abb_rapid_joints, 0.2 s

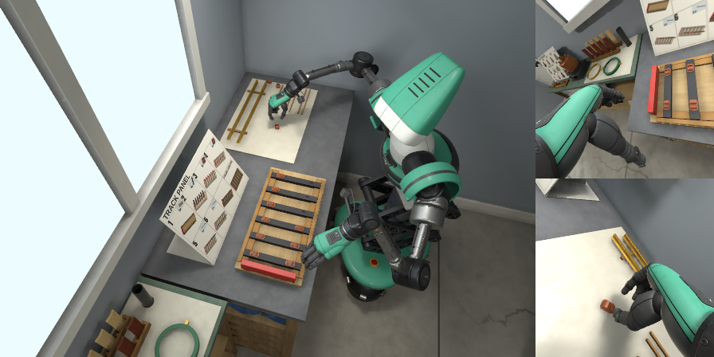R joints 90 89 -68 113 76 -62 27, 536 -387 877, 0 0 -100, 100 2 0, 16, tips 15 25 124, 15 69 125, 7 44 74, -10 40 66, -21 39 60. L joints 65 56 -2 111 56 -113 25, 515 385 1027, 1 -1 -100, -99 -17 -1, 96, tips 15 12 123, 21 -106 124, 4 -106 125, -13 -107 122, -28 -104 102. Torso joints 135. Base. Camera 743 842 2046, -8 -60 -80, -99 13 0
T_ROB_R: MoveAbsJ [90.0,88.9,-68.3,113.5,76.1,-62.0,27.0], vmax, fine, tool0;
T_ROB_R: g_MoveTo 15.9;
T_ROB_R: Set_thumb [15.0,25.4,124.2];
T_ROB_R: Set_index [15.3,68.7,125.4];
T_ROB_R: Set_middle [6.6,43.8,74.2];
T_ROB_R: Set_ring [-10.0,40.1,66.1];
T_ROB_R: Set_little [-21.5,38.8,59.6];
T_ROB_L: MoveAbsJ [64.8,56.0,-1.6,110.8,55.5,-113.1,25.3], vmax, fine, tool0;
T_ROB_L: g_MoveTo 96.0;
T_ROB_L: Set_thumb [15.1,12.0,123.1];
T_ROB_L: Set_index [21.1,-105.7,124.2];
T_ROB_L: Set_middle [4.0,-106.2,125.3];
T_ROB_L: Set_ring [-12.5,-106.9,121.5];
T_ROB_L: Set_little [-28.1,-104.4,102.2];
Set_torso [135.3];
Set_base [0.0,0.0,0.0];

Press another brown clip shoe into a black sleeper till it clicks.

T_ROB_R: g_MoveTo 15.8;
T_ROB_R: Set_thumb [15.6,24.9,124.2];
T_ROB_R: Set_index [15.2,68.4,125.4];
T_ROB_R: Set_middle [6.5,43.9,74.4];
T_ROB_R: Set_ring [-10.0,40.1,65.9];
T_ROB_R: Set_little [-21.0,39.3,59.2];
Set_base [0.1,0.1,0.0];
